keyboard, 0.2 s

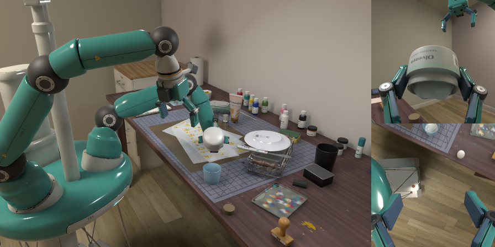R -20 332 764, 14 97 20, 82 0 -57, 95. L 96 485 940, -12 -50 -86, -99 4 12, 74. Camera 1443, 0 41 91, 100 1 0

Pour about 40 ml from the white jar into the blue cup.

L> a3 k1 l4 x10
